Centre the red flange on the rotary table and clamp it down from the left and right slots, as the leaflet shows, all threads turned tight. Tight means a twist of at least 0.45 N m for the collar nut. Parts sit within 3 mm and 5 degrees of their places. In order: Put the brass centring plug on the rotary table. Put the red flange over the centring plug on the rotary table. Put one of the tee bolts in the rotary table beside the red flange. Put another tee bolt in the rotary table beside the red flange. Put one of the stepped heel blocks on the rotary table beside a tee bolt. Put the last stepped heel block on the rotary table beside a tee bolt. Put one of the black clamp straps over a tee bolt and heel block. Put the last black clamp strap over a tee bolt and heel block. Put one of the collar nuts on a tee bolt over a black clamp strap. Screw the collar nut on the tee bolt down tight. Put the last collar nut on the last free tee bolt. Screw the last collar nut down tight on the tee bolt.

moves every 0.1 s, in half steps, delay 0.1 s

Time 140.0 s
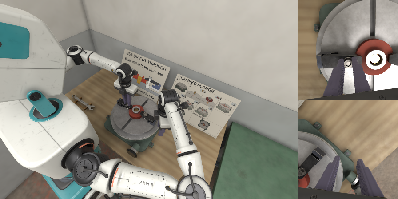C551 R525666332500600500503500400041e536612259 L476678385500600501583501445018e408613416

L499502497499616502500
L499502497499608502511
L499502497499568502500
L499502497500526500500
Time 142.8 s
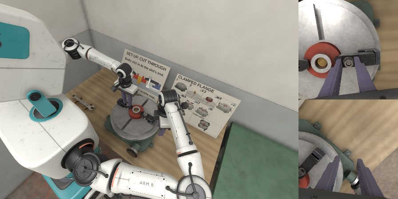C551 R525666332500600500503500400041e536612259 L476678384500600500408500540029e407602414

L500498500500384500500
L500500500500392500471
L500500500500432500500
L500500500500476500500
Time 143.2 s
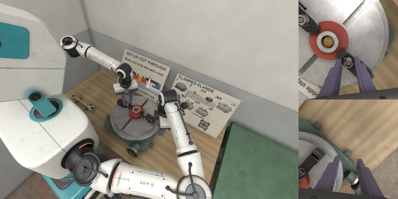C551 R525666332500600500503500400041e536612259 L476678384500600500410500457029e407598412

L500500500
hold
hold
L500500500500548500500
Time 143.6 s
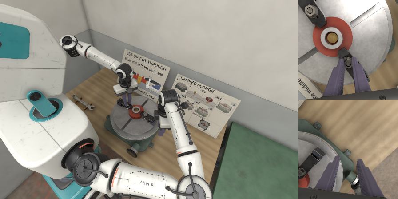C551 R525666332500600500503500400041e536612259 L476678384500600500415500448018e407597412

L500500500500596500500
L500500500500616500500
L500500500500616500500
L502500501500616500500e500512504
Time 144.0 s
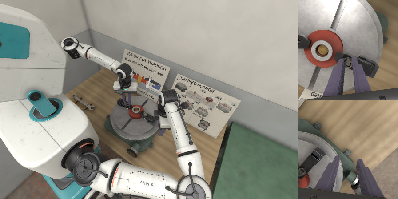C551 R525666332500600500503500400041e536612259 L475678384500600500401499513018e407600413

L502500501500616500500
L502500501500616500500
L502500501498618499500
L503500499498618499500
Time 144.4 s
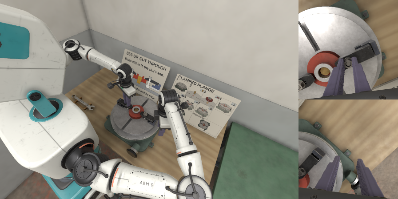C551 R525666332500600500503500400041e536612259 L475679384499600501446499584018e408604414

L503500499498616499500
L501502498498616499500
L501502498498616499500
L501502498498616499500
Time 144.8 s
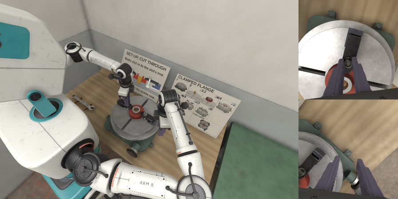C551 R525666332500600500503500400041e536612259 L475679385499600501529500596018e408608415

L501502498498618499500
L501502498498618499500e499504502
L502502497500616500500
L502502497500616500500
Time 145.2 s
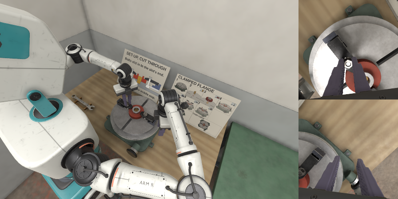C551 R525666332500600500503500400041e536612259 L475679385500600501592500539018e407610416

L501502498498618499500
L501502498497618501500
L499502497497616501500
L499502497500616500500
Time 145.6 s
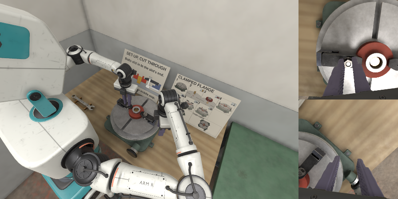C551 R525666332500600500503500400041e536612259 L476679385500600501589501454018e408612416

L499502497500616500500
L499502497499616502500
L499502497499610502511
L499502497497570501500
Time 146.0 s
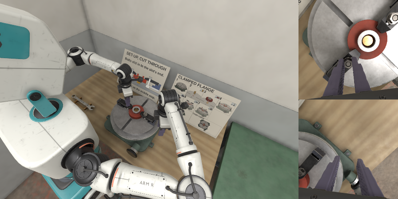C551 R525666332500600500503500400041e536612259 L476679385500600501523501403018e408615416

hold
L500500500500502500500
L501500503500492500500
L499500502500452500500
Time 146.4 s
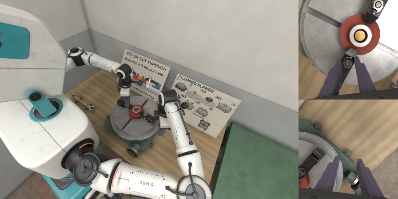C551 R525666332500600500503500400041e536612259 L476679384500600500503500400029e408616416

L500500500500408500500
L500498500500388500500e498486499
L500500500500384500500
L500500500500382500500
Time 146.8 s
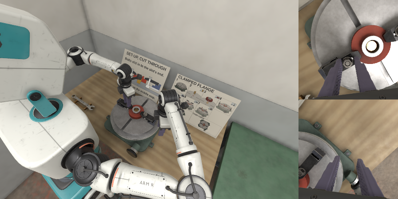C551 R525666332500600500503500400041e536612259 L476679384500600500564500424029e408614416

L500500500500382500500
L500498500501384498500
L500500500501384498500
L500500500500384500500
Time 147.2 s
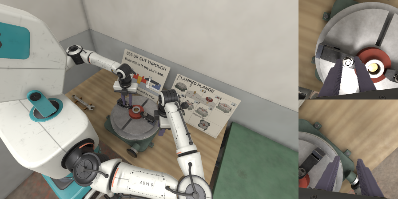C551 R525666332500600500503500400041e536612259 L476679384500600501600500501029e408612416

L500500500500384500500e499484497
L500500500500384500500
L500500500501384498500
L500500500500384500500
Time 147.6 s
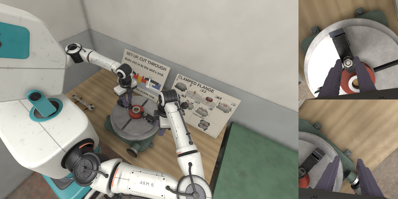C551 R525666332500600500503500400041e536612259 L476679385500600501564500577029e408609416

L500500500498384499500
L500500500501382498500
L500500500501382498500
L501498498500384500500e503478492
